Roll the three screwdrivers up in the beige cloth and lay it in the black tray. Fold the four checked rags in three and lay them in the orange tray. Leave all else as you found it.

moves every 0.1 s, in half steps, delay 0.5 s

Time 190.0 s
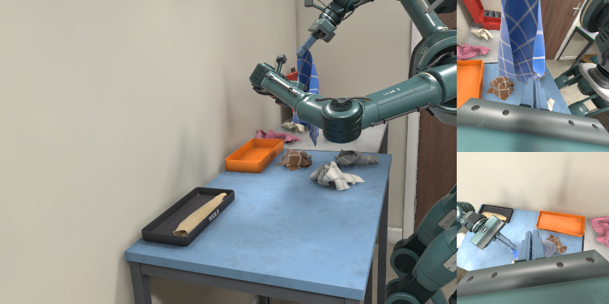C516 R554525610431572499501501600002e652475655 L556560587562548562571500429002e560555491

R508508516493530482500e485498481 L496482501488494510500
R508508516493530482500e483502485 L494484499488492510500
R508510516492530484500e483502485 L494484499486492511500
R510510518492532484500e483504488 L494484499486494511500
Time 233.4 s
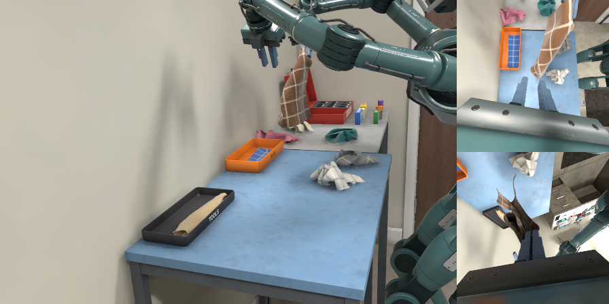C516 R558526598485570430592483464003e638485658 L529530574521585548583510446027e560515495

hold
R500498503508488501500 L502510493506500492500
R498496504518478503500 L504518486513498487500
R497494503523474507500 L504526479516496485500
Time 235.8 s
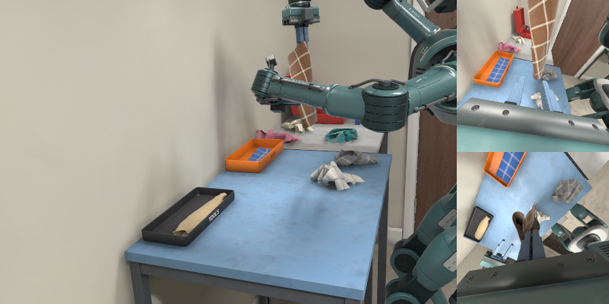C516 R557522602501599488588505548002e626482632 L540557562536537586592500461032e573543461

R497500503515472509500 L510510500515496493500e517524489
R500498503509482505500 L504504499e509516495
L500502500504498499500
hold
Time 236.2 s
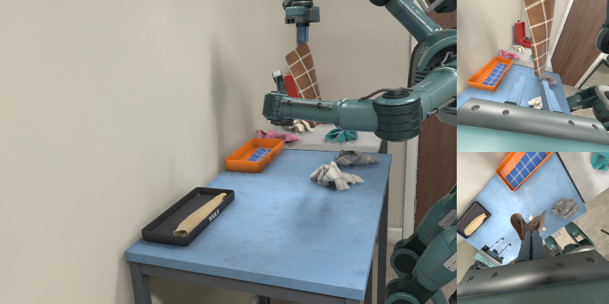C516 R556521602495600501574503567002e627480629 L544563561534523591594501465032e577546457

R500500500500500500500 L500500500500500500500
hold
hold
hold
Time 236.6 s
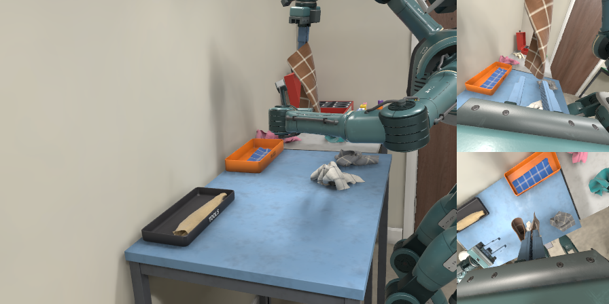C516 R556521602489599508562500578002e629478628 L546565560532514594595500468032e580551455

hold
hold
hold
hold
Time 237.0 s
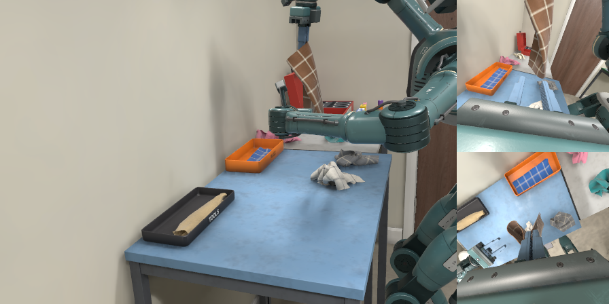C516 R556521602489599508562500578002e629478628 L546565560532514594595500468032e581551455

hold
hold
hold
hold
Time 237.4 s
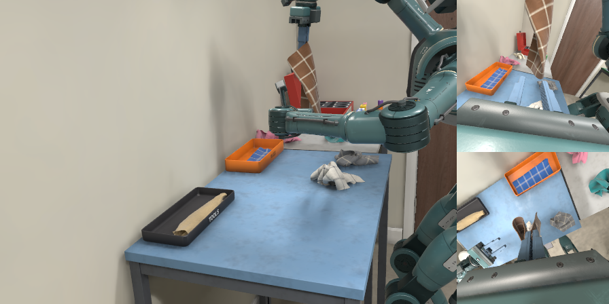C516 R556521602489599508562500578002e629478628 L546565560532514594595500468032e581551455

hold
hold
hold
hold
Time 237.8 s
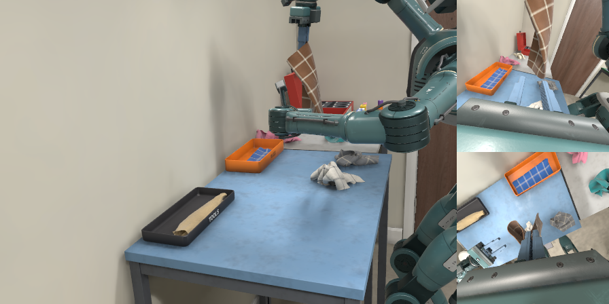C516 R556521602489599508562500578002e629478628 L546565560532514594595500468032e581551455

hold
hold
hold
hold
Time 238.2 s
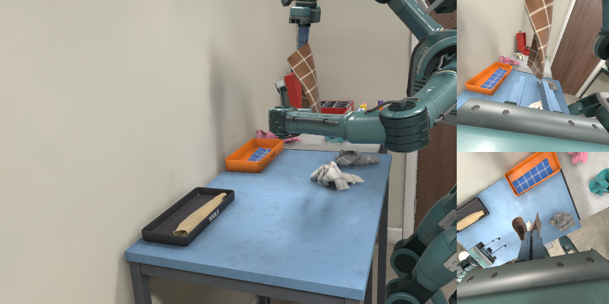C516 R556521602489599508562500578002e629478628 L546565560532514594595500468032e581551455

hold
hold
hold
hold
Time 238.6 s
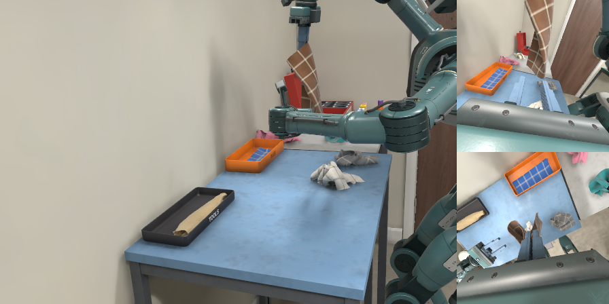C516 R556521602489599508562500578002e629478628 L546565560532514594595500468032e581551455

hold
hold
hold
hold
